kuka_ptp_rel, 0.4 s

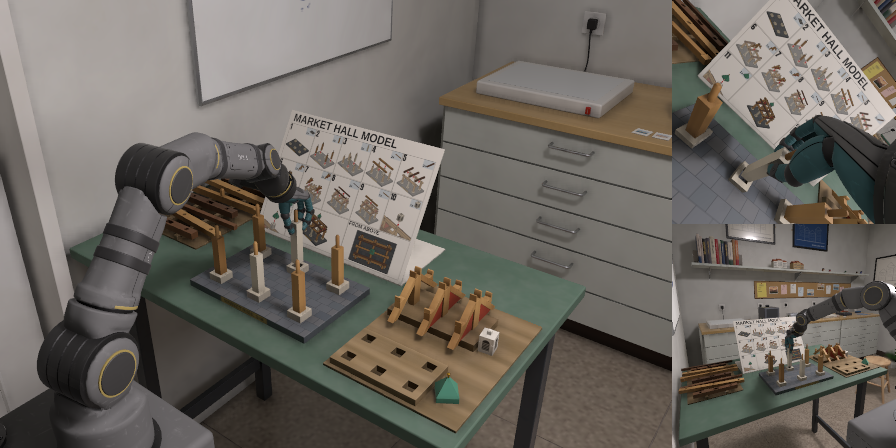R joints -9 33 7 81 -24 30 31, 623 127 127, 2 2 -100, 100 -1 2, 14, tips 13 27 104, 17 53 105, 4 53 105. Torso joints 507. Base. Camera -295 -701 803, 69 54 -48, 62 -79 0

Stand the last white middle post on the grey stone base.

PTP_REL {A1 -0.48, A2 0.71, A3 -0.76, A4 1.04, A5 -0.53, A6 -1.76, A7 0.86}
GRIP(0.2)
